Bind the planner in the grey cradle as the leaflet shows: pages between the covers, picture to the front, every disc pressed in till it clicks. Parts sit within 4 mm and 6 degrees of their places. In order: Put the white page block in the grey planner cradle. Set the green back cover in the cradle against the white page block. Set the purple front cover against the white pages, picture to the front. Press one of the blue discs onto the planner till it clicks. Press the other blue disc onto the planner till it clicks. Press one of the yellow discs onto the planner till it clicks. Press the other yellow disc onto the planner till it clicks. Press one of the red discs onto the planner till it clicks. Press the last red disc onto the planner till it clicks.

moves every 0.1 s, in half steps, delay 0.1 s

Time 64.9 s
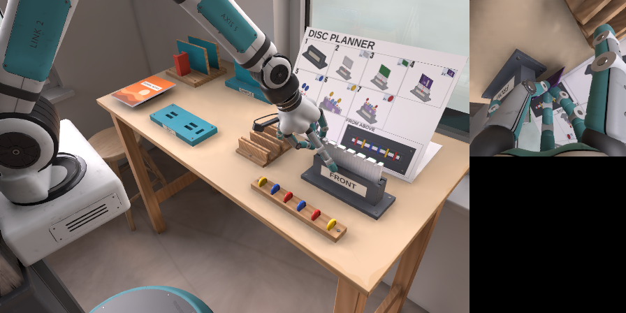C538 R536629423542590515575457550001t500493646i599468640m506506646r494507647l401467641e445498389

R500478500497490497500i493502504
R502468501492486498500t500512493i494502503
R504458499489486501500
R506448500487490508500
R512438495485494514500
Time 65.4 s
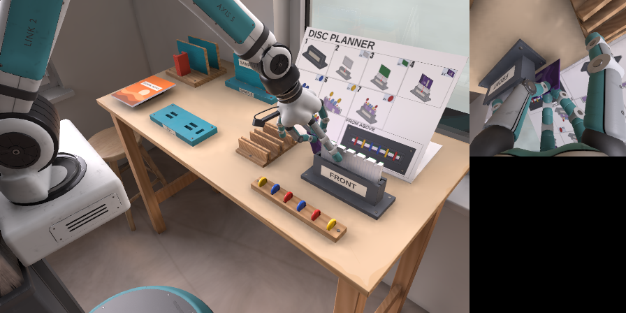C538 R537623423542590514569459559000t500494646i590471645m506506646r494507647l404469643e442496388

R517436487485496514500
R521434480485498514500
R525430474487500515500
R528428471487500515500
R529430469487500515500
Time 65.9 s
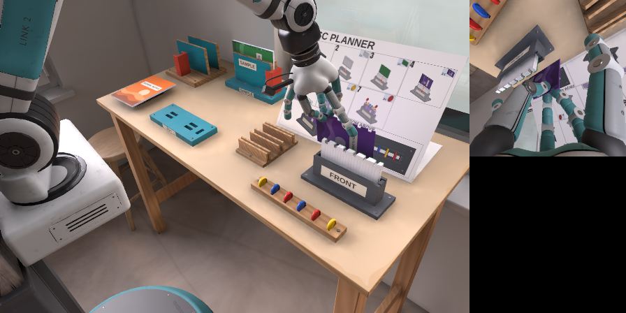C538 R541605419529596503571477566000t500494646i590471645m506506646r494507647l405469643e440494387

R523440474487500513500
R516458482491500510500t500510494r510489491l496499497
R507474490494500504500
R502488494
hold
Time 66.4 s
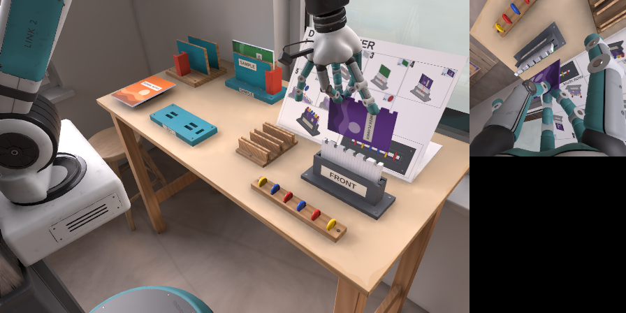C538 R547592413519598494573491568000t500494646i590471645m506506646r494507647l405469643e444496386

hold
hold
hold
R498500499
Rm492491493r511488490
hold
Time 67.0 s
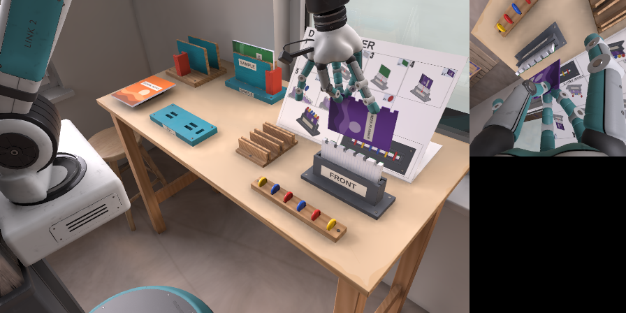C538 R547592413519598493573491568000t500494646i590471645m506506646r494507647l405469643e444496386

hold
R496496494497504501500
R490496491495506503500
R485496482493508502500
R476496476493508502500
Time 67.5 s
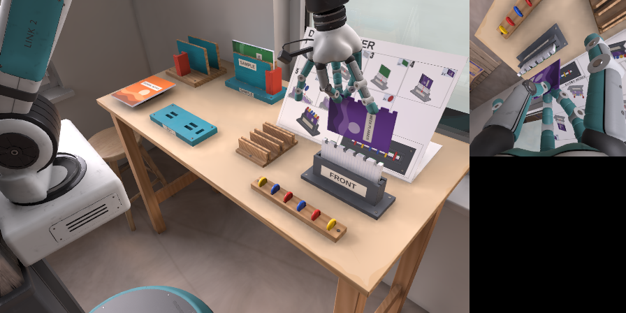C538 R546591412518598491574492566000t500494646i590471645m506506646r494507647l405469643e444496387

R471502472496506501500
R473512474
R482526484501500498500
R494534494
R500536500503500499500t500509494r512488489
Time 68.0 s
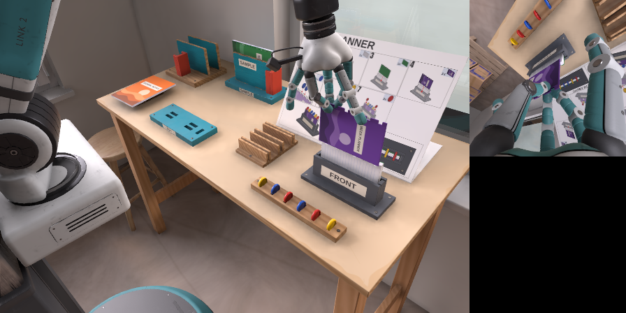C538 R540594407517598487577495563000t500494646i590471645m506506646r494507647l405469643e440494385

R503530503
R503524503
R503520503501500498500t500509495r508490493
hold
R498500499
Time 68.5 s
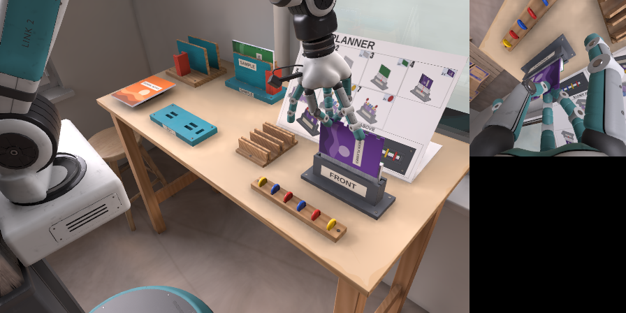C538 R541603407518598488577493563000t500493646i590471645m506506646r495507647l405469643e443496386

hold
hold
R500506500498500499500
R499514502497502497500
R499522502497502497500
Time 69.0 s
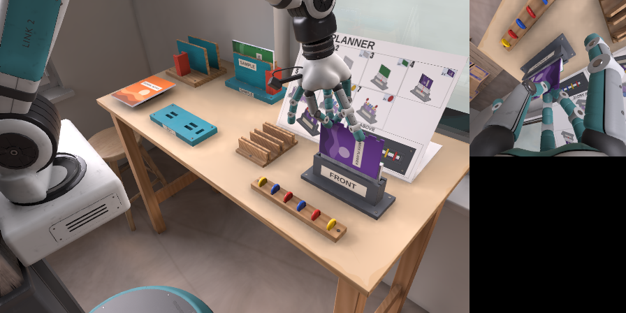C538 R541604407519598488577493563000t500493646i590471645m506506646r494507647l405469643e443496386

R500528500
R500536500497500501500
R500538500497500503500
R500530500
R499520497t500507496m494493494r506492494l496499497
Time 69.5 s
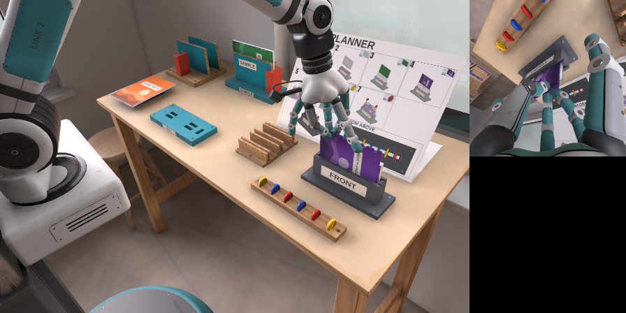C538 R541613408518597485578495563000t500493646i590471645m506506646r494507647l405469643e447499388

R499510497t500502499m498497498r502497498l499499499
Rt500499500m500501500r500501500l499500500
Rr500501500
Rt500500499m501501500
Rt500500499m501502500r500501499
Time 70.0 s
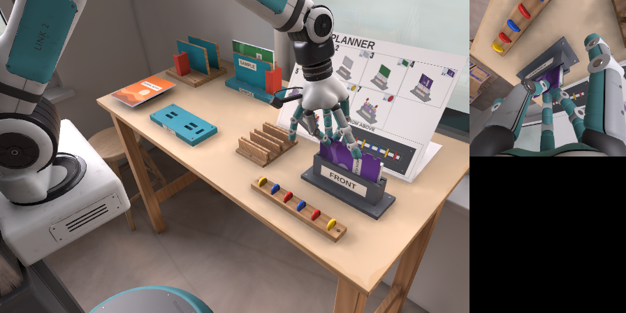C538 R541615408518597485578495563003t500491647i590471645m507506646r493508647l406470644e449500389

Rt500497499i504499498m502504500r499503499l496499498
Rt500494500i510497494m504507501r497505500l492497495
Ri515495491m503508501r498504500l489496492
Ri515495490m503507501l492497494
Ri512496491m502505501l494498495
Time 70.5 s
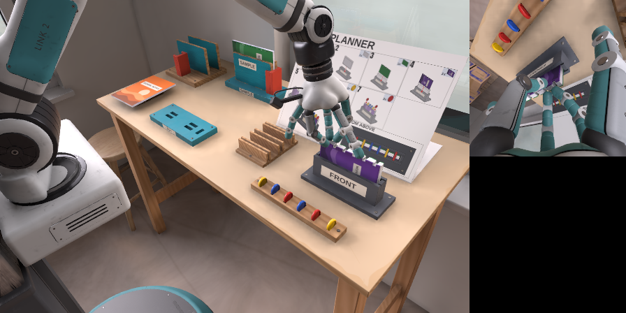C538 R541616408518597485578495563014t500485646i601467638m509512646r491512647l396467637e449500389

Ri508497493l495498496
Ri505498496
Ri503499497m499498500
Rm498497500l496499497
R496496499l496499496
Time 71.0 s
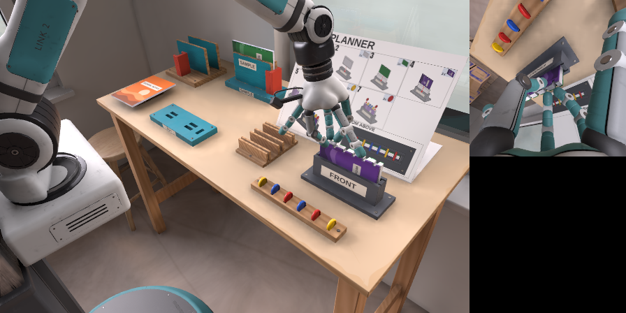C538 R541616408518597485578495563017t500485646i612464630m510515647r491513647l392465634e449500389

R492484498i504499497l496499496
R491474495500502500500t500498501i504499496m501500500r499501500
R487476494502512501500t500498500m501501500
R483484493504522499500
R483494493506528500500
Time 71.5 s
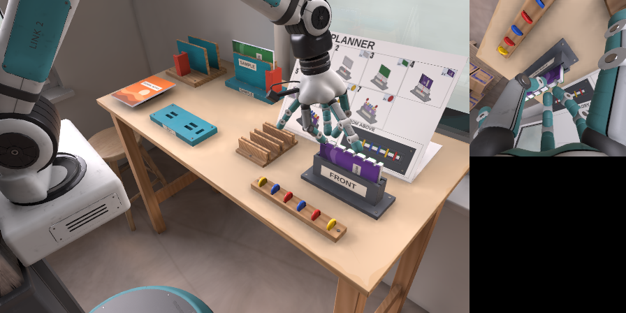C538 R539611407517597485581494558018t500483646i613464629m510514647r490513647l388464629e446498388

R483498493506532502500
R480498491506534502500
R478498491506534500500
R476500490506534500500
R476500490506534502500
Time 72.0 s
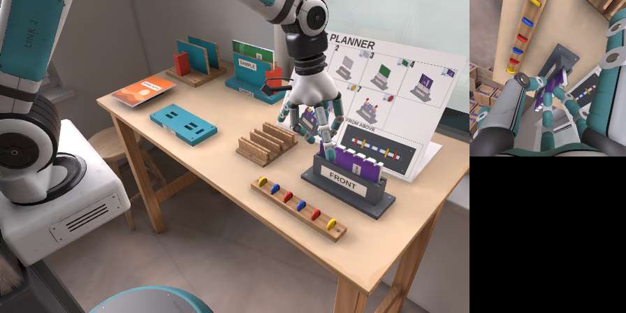C538 R534611405512598486595492529018t500483646i613463629m510514647r490514647l387464629e444496386

R476500490506532502500
R476498490506532502500
R476500490506534502500
R476500490506534500500
R476500488506532500500
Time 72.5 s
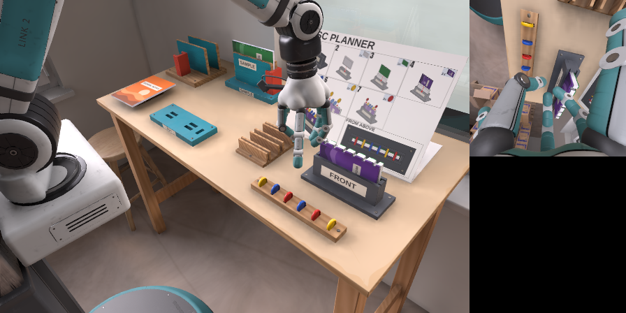C538 R527612403507599488600493497018t500483646i613463629m510514647r490514647l387464629e441495385

R476498488506532502500
R476500490506534502500
R476500490506534502500
R478500491506532500500
R478502491506532500500
